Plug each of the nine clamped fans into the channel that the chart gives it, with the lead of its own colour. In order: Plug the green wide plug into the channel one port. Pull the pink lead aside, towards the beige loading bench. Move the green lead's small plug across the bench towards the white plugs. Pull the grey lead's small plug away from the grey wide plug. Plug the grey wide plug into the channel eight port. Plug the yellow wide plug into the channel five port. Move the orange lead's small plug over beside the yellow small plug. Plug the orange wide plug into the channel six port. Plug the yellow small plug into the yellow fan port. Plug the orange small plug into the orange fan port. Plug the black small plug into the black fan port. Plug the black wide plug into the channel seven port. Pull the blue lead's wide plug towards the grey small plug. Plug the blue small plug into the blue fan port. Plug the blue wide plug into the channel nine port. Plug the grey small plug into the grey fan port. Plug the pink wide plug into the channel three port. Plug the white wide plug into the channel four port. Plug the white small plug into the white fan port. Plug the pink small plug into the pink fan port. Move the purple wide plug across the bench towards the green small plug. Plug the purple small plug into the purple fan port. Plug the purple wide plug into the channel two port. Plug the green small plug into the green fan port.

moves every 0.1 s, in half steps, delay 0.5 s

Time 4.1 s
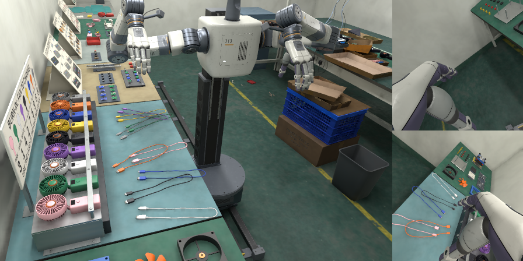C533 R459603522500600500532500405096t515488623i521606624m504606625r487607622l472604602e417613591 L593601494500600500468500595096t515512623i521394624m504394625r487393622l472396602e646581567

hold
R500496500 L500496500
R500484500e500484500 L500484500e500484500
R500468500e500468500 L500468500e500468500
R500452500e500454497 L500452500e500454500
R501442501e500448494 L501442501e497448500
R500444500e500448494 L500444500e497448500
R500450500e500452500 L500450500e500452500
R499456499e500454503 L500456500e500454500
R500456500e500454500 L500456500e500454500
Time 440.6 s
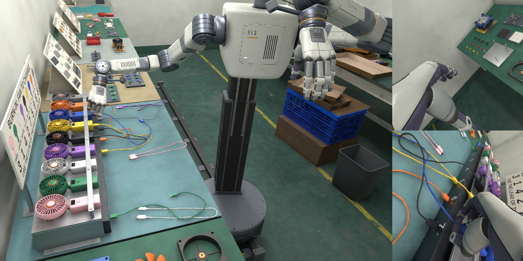C533 R399675544468594489533500405000t519539605i520549606m507545563r490543556l478542551e475628606 L574574421500600500496500600096t515512623i521394624m504394625r487393622l472396602e644554476

R483498499494502499500
R482500496507502503500
hold
R482500496505500502500
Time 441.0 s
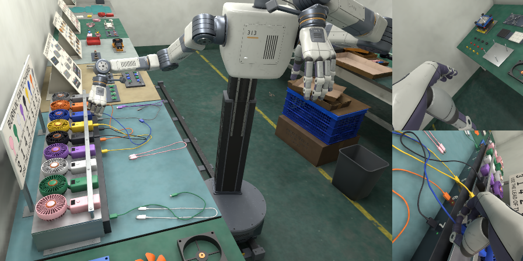C533 R399675544467594491533502406000t519540605i520549606m507545563r490543556l478542551e475627606 L574574421500600500496500600096t515512623i521394624m504394625r487393622l472396602e644554476

hold
hold
R490500498
R497500501
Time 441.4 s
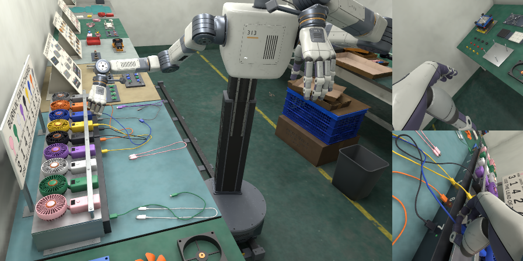C533 R399675543468594487532497405000t519540605i520549606m507545563r490543556l478542551e475628605 L574574421500600500496500600096t515512623i521394624m504394625r487393622l472396602e644554476

R501500503
R504500502
R500500500
R496500500t500508495i502492495m500500499
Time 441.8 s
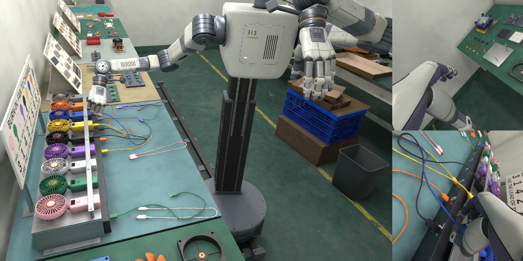C533 R399675543468594489533500405000t519540605i520549606m507545563r490543556l478542551e475628606 L574574421500600500496500600096t515512623i521394624m504394625r487393622l472396602e644554476

R494500499t499507496i501493496
Rt500507496
Rt500508495i502491495
Rt500509495i501490494
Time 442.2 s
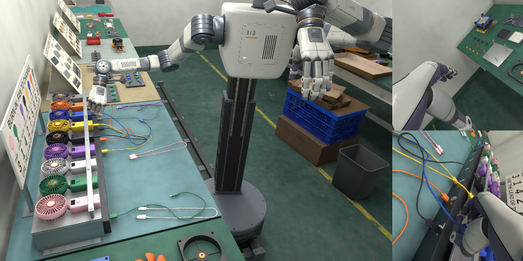C533 R399675544467594489532500405000t519540606i520549606m507545563r490543556l478542551e476628606 L573574421500600500496500600096t515512623i521394624m504394625r487393622l472396602e644554476

Rt500510495
Rt500508495i502492495m500500501r499500501l500500501
R497500501t499501498i500502498m500499505r500499504l501498504
Rt498493501i498512501m499498508r500498508l501498506
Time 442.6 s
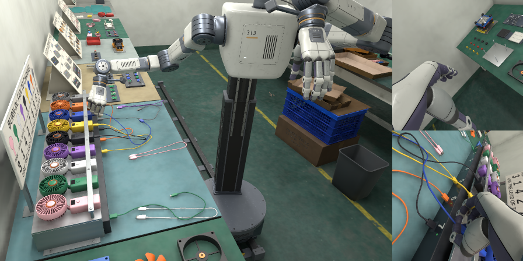C533 R399675544468594489532500405000t519540606i521549607m507545562r490543556l478542551e475628606 L573574421500600500496500600096t515512623i521394624m504394625r487393622l472396602e644554476

Rt499489501i498516502m499499510r500499506l501498506
Rt499488502i498515502r500500502l500499504
Rt499491501i499507500m500501503r500500502l500499503
Rt500498500i500501500m500500501r500500502l500500502
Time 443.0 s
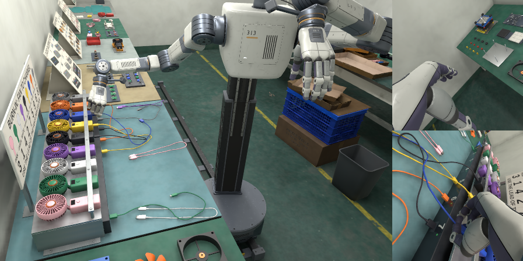C533 R399675544468594489532500405000t519539606i520549606m507545563r490543556l478542551e475628606 L573574421500600500496500600096t515512623i521394624m504394625r487393622l472396602e644554476

Rt500501500m500500501
Rt500502500r500499501
R504498502r500499501
R515478506t500501500
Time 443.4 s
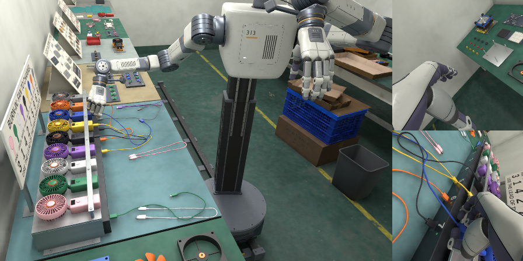C533 R398675544467594489532500405011t518528606i518566608m506543573r490541563l479539558e476628606 L573574421500600500496500600096t515512623i521394624m504394625r487393622l472396602e644554476

R530458515e521482531
R556452531499500502500e553496538
R581464549e586512538
R598480560498500504500e608518536
R600494561498500504500
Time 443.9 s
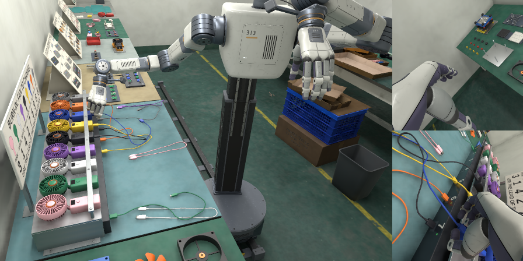C533 R399675544467594489532500405011t518528607i518565608m506543574r490540566l479539560e476628606 L573574421500600500496500600096t515512623i521394624m504394625r487393622l472396602e644554476

R601512559
R599526554e612484534
R596540550500500500500e602460540
R591548546e587438547
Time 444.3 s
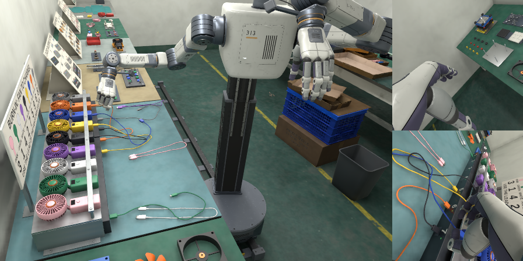C533 R410667550466593489532500405010t518529606i518565608m506543574r490540566l479539560e485627613 L573574421500600500496500600096t515512623i521394624m504394625r487393622l472396602e644554476

R577548538e567434542
R560538528e543442532
R535522515e522464519
R515510506e508484508
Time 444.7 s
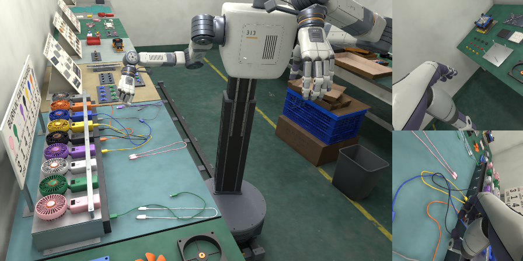C533 R429670561464593488532500405010t518529606i518565608m506543574r490540566l479539560e507628619 L573574421500600500496500600096t515512623i521394624m504394625r487393622l472396602e644554476

R502502501
hold
hold
R499506502498512495500t500498500i500501500e498490505
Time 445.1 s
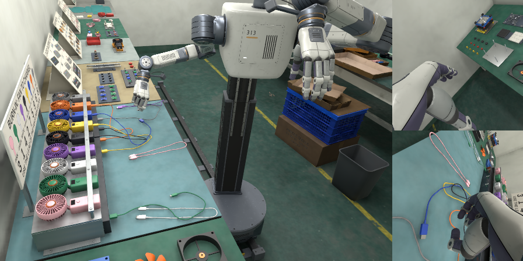C533 R444678568464593488532500405010t518529606i518565608m506543574r490540566l479539560e521616627 L573573421500600500496500600096t515512623i521394624m504394625r487393622l472396602e644554476

R499512502498526490500e498480510
R498516504497536486500e500480511
R498516504499538487500e505490504
R498518504497538486500e508496501
R500518504497536488500
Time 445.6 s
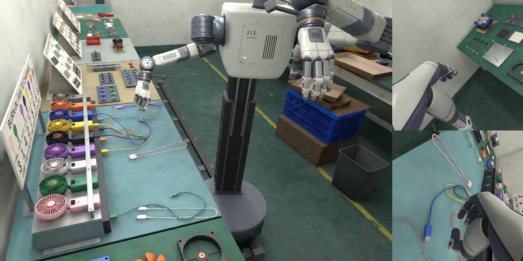C533 R444678569464593488532500405010t518529606i518565608m506543574r490540566l479539560e522614628 L573574421500600500496500600096t515512623i521394624m504394625r487393622l472396602e644554476

R500518504497536488500
R498516504499536487500e507502499
R498516504499536487500e501496503
R498516504499536487500e501496503
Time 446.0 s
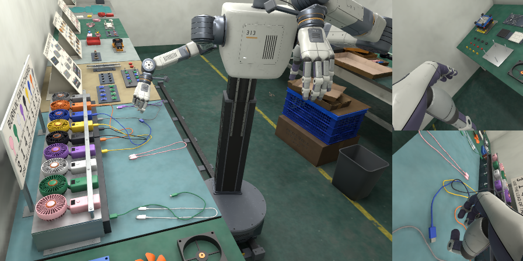C533 R444681569470595493512497401012t517527606i518566608m506543574r490540566l479539560e522611630 L573574421500600500496500600096t515512623i521394624m504394625r487393622l472396602e644554476

R501516503497536488500e504498500
R499514502497536488500e504500500
R498518504497536488500e500500500
R498524504499536487500e496502500
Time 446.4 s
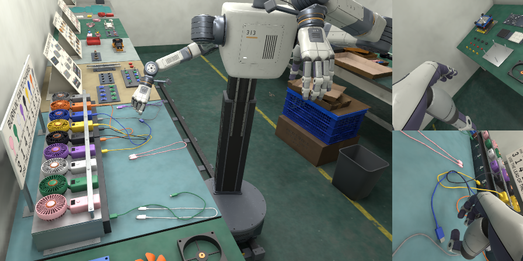C533 R445685570478597498487495401012t518527606i518566608m506543574r490540566l479539560e524611629 L573574421500600500496500600096t515512623i521394624m504394625r487393622l472396602e644554476

R498534505499536487500e495506498
R500544504498532488500e491510496
R499548502499522493500e483506499
R500542500e475500502
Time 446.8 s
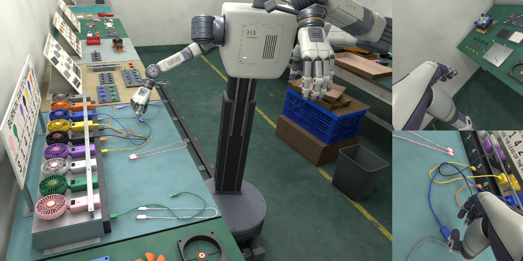C533 R445688571486599501464496407012t518527606i518566608m506543574r490540566l479539560e524611629 L573573421500600500496500600096t515512623i521394624m504394625r487393622l472396602e644554476

R500526500
hold
hold
Ri499500501
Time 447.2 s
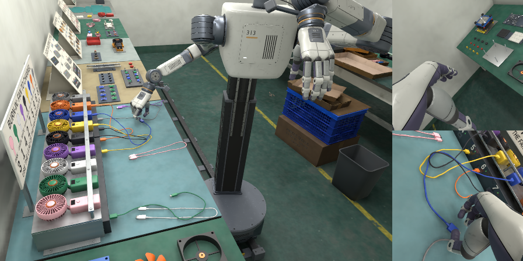C533 R445694572496600502443499418012t518527606i518566608m506543574r490540566l479539560e523612629 L573574421500600500496500600096t515512623i521394624m504394625r487393622l472396602e644554476

hold
hold
R499500502
R498500504
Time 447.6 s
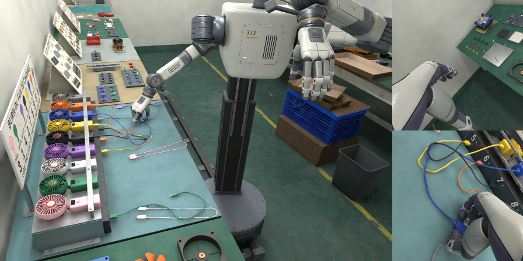C533 R445699572497600502439500421012t518527606i518566607m506543574r490540566l479539560e520612629 L573574421500600500496500600096t515512623i521394624m504394625r487393622l472396602e644554476

hold
R497502503i499501501
R498506504
Rt499505500i500495500
R498506504t499505500
hold
Rt500503500i501496501
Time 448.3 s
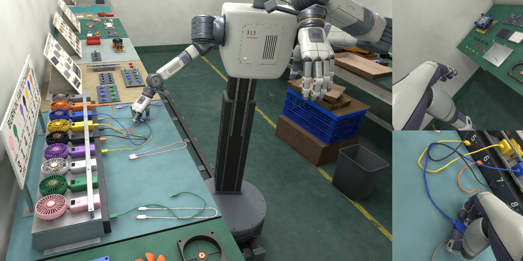C533 R445699572497600502439500420012t518527606i517566607m506543574r490540566l479539560e520612629 L573574421500600500496500600096t515512623i521394624m504394625r487393622l472396602e644554476

Ri501496501
Rt500499500i501496501
Rt499497500i500495500
Rt500502499i500498499
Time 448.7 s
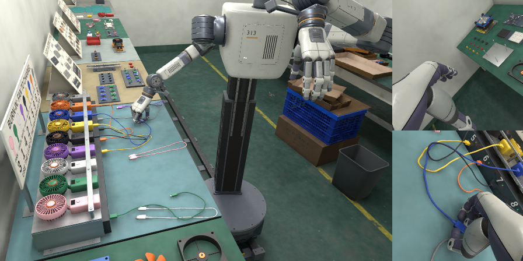C533 R445699572497600502439500421008t518530606i518563607m506543574r490540566l479539560e520612629 L573574421500600500496500600096t515512623i521394624m504394625r487393622l472396602e644554476

Rt501509497i501493497m500500498r500500498l500500498
Rt501515494i502489494m500500497r500500497
Rt501516493i502486493m500500497r500500497l501500497
Rm500500497r500500497
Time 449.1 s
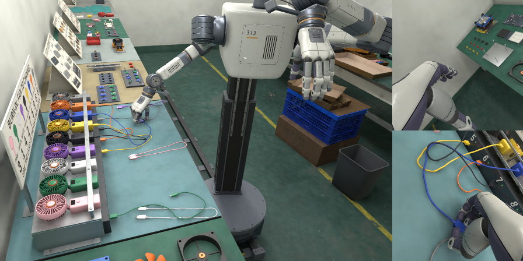C533 R444699572497600502439499421006t518530606i519560608m506543574r490540566l479539560e519612629 L573574421500600500496500600096t515512623i521394624m504394625r487393622l472396602e644554476

Rt501515492m500500497r500500497l501501498
Rm500500497r500500497l501500498
Rt503516491i493488493m500500497r500500497l500500498
hold
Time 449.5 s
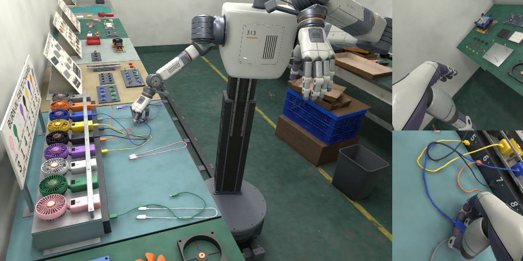C533 R444699572497600502439499421004t518532606i519559607m506543572r490540563l478539558e519612629 L573574421500600500496500600096t515512623i521394624m504394625r487393622l472396602e644554476

Ri493489494m500500497r500501498l500500498
hold
Rt505513494m500500497r499501498l500501498
hold
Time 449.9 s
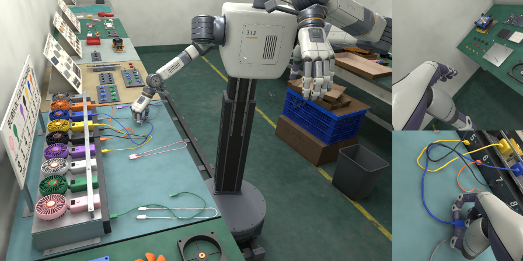C533 R444699572497600502439499421002t515533606i528557607m506543568r490540560l479540555e519612629 L573574421500600500496500600096t515512623i521394624m504394625r487393622l472396602e644554476

hold
R497504501i495487493m500502499r500502499l500501499
R497498501
R497492503i497485491e504500500
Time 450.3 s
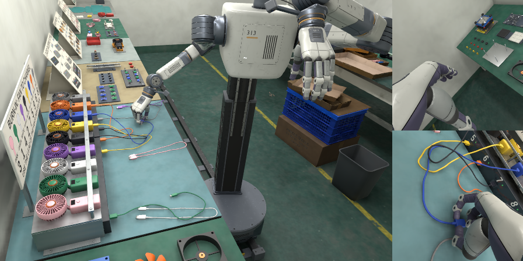C533 R445699572497600502439499420000t514536604i526558607m506544565r491541558l479540553e519612629 L573574421500600500496500600096t515512623i521394624m504394625r487393622l472396602e644554476

R497486503i503483489e509500500
R500474500e516500498
R503464499e520498498
R502468501t502513493e516498498
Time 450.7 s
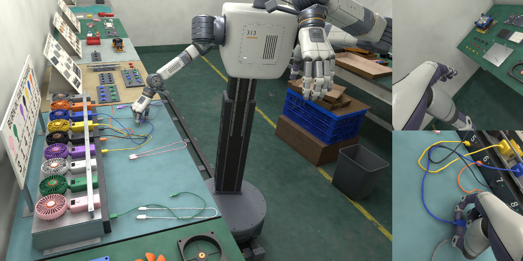C533 R445699572497600502440499420001t514536605i521559608m506545563r490542556l478541551e520611629 L573574421500600500496500600096t515512623i521394624m504394625r487393622l472396602e644554476

R500484500e507500499
Re500502500
Rt501513494i504483488
hold
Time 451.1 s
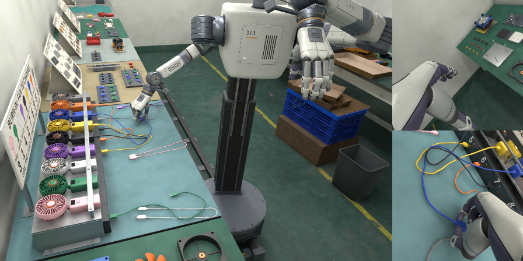C533 R444695573497600502439500420002t516535605i518559609m506545563r490543556l478542551e521611629 L573573421500600500496500600096t515512623i521394624m504394625r487393622l472396602e644554476

R498498504500496500500e497498501
R492498518500482500500e491500500
R484498532500470500500t501513494e482500501
R477498542500462500500e473500501
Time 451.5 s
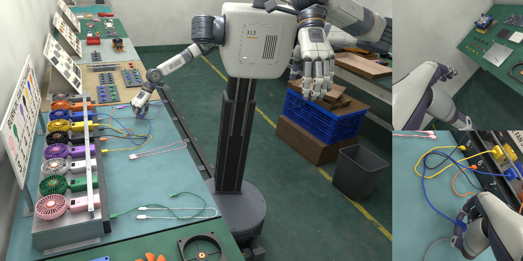C533 R444692572497600502439500420002t516535605i518559609m506545563r490543556l478542551e523611629 L573574421500600500496500600096t515512623i521394624m504394625r487393622l472396602e645554476

R476498544500460500500e468498503
R477498542502460501500t501512494
R477498538501460503500
R477500533501460503500
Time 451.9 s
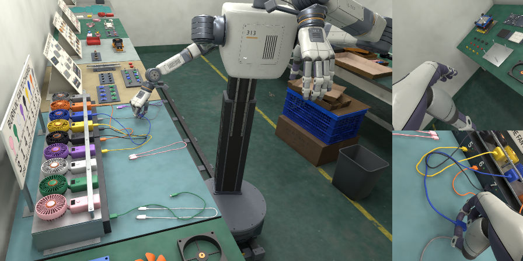C533 R444692575497600502445500416002t515535605i518559609m506545563r490543556l478542551e523611629 L573574421500600500496500600096t515512623i521394624m504394625r487393622l472396602e644554476

R478502530499460502500t501512495e463516490
R478502525499460502500e465526485
R480502522499460502500e468532479
R480504520501460503500e465530480
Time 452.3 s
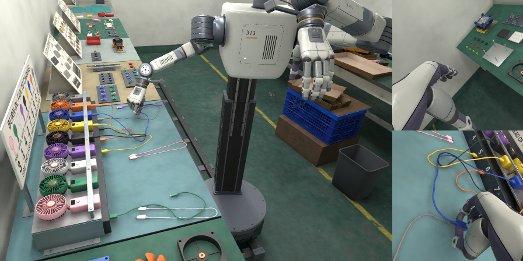C533 R439692583496600502469500405002t513535605i518559609m506545563r490543556l478542551e517611630 L573574421500600500496500600096t515512623i521394624m504394625r487393622l472396602e644554476

R479504519500460504500e461528479
R477506518500460504500e459528478
R476506516500460504500e456526476
R475508513501460503500e452522475
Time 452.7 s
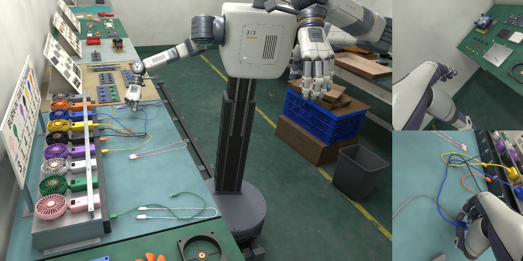C533 R435692588494600499495499400001t511536604i518559609m506545563r490543556l478542551e510613628 L573574421500600500496500600096t515512623i521394624m504394625r487393622l472396602e644554476

R468510508501464503500
R450520500499468506500e429514467
R439528491498474505500e426524455
R442530483498484504500e436524452
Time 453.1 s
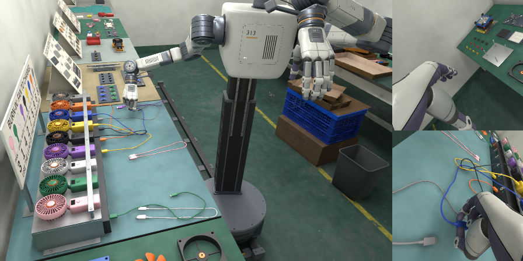C533 R431693592491600497521499402001t510536604i518559609m506545563r490543556l478542551e503619624 L573574421500600500496500600096t515512623i521394624m504394625r487393622l472396602e644554476

R457524483
R478512490t503511496i504482487
hold
hold
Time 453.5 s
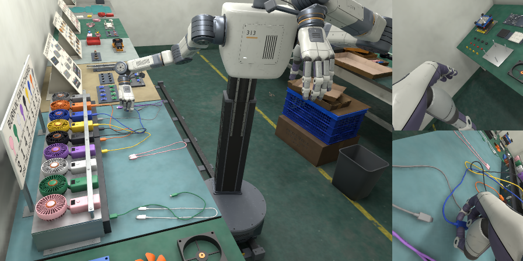C533 R423695593489599494544500410001t510536604i518559609m506545563r490543556l478542551e492622619 L573573421500600500496500600096t515512623i521394624m504394625r487393622l472396602e644554476

hold
Rt504509497i503484490
Rt502504499i501492496
Rt500499500i500501500
